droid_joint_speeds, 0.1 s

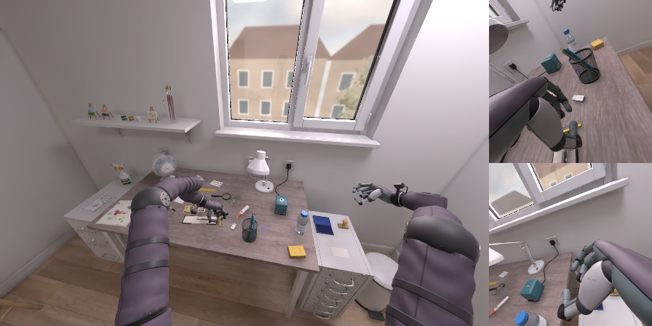R joints 7 46 -43 75 -93 -69 128, 738 -383 271, 14 81 -57, 98 -17 -1, 22, tips 15 15 122, 15 69 123, 7 35 80, -9 32 70, -22 32 63. L joints 18 51 2 69 29 59 -97, 640 276 50, -8 -17 -98, -41 90 -12, 8, tips 16 -24 121, 16 -59 123, 7 -35 80, -9 -32 70, -22 -32 63. Torso joints 496. Camera 63 16 814, 84 16 -52, 19 -98 0

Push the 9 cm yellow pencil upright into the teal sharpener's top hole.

[0.00, 0.00, 0.00, 0.00, 0.00, 0.00, 0.00, 0.80, 0.000, 0.000, 0.000, 0.000, 0.000, 0.000, 0.000, 0.000, 0.000, 0.000, 0.000, 0.000, 0.000, 0.000, 0.000, -0.16, 0.13, -0.09, -0.08, -0.23, -0.05, 0.02, 0.93, 0.000, 0.000, 0.000, 0.000, 0.000, 0.000, 0.000, 0.000, 0.000, 0.000, 0.000, 0.000, 0.000, 0.000, 0.000, 0.000]
